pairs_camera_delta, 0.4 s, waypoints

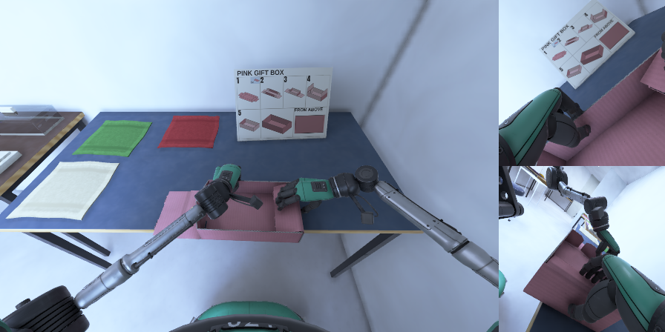R 131 133 582, -39 60 70, -92 -29 -26, 58, tips 15 13 125, 21 85 125, 4 86 125, -13 83 121, -27 84 109. L -46 61 648, 5 37 93, -16 92 -36, 0, tips 16 -36 124, 22 -51 126, 5 -49 122, -11 -47 120, -27 -50 109. Base. Head 0 44. Camera 575, 0 -67 -74

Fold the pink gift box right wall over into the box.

R: position x=+5 y=+8 z=+10 rotation rx=-0.2 ry=+5.2 rz=-4.8 grip=-10 thumb thumb_x=+0 thumb_y=+5 thumb_z=+0 index index_x=+0 index_y=-6 index_z=+0 middle middle_x=+0 middle_y=-5 middle_z=+0 ring ring_x=+0 ring_y=-5 ring_z=+0 little little_x=+0 little_y=-4 little_z=+0 | L: position x=+0 y=+3 z=+3 rotation rx=+0.2 ry=-0.1 rz=+0.0 thumb thumb_x=+1 thumb_y=-14 thumb_z=-4 index index_x=-1 index_y=+10 index_z=-4 middle middle_x=+0 middle_y=+5 middle_z=-3 ring ring_x=+0 ring_y=+4 ring_z=-3 little little_x=+0 little_y=+0 little_z=+0 | base forward=+0 left=+0 turn_left=+0.0 | head pan=+0.2 tilt=-0.1
